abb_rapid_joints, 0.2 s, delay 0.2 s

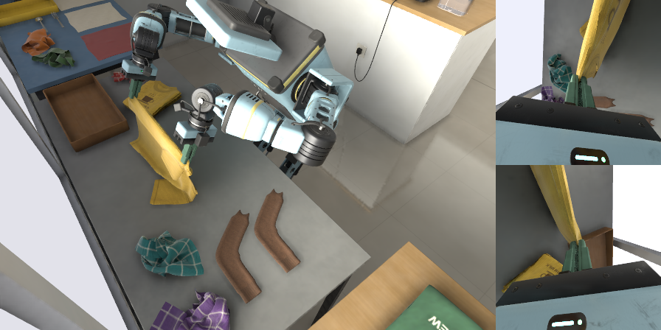R joints 143 41 -87 104 82 -88 -29, 590 -189 216, 48 0 -88, 88 2 48, 3. L joints 145 42 -89 103 84 -88 -28, 591 205 219, 47 1 -88, -88 -2 -47, 4. Torso joints 305. Base. Camera 828 838 954, -39 -52 -76, -80 59 0
T_ROB_R: MoveAbsJ [143.0,40.9,-87.5,103.6,82.2,-88.1,-28.7], vmax, fine, tool0;
T_ROB_R: g_MoveTo 3.4;
T_ROB_L: MoveAbsJ [144.5,42.5,-89.0,102.9,83.6,-88.0,-28.5], vmax, fine, tool0;
T_ROB_L: g_MoveTo 3.7;
Set_torso [305.0];
Set_base [0.0,0.0,0.0];

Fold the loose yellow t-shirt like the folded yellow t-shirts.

T_ROB_R: MoveAbsJ [140.4,44.6,-87.9,113.3,81.0,-88.1,-22.7], vmax, fine, tool0;
T_ROB_R: g_MoveTo 0.0;
T_ROB_L: MoveAbsJ [141.9,46.1,-89.4,112.5,82.3,-87.9,-22.6], vmax, fine, tool0;
T_ROB_L: g_MoveTo 0.0;
Set_base [0.0,0.1,0.0];
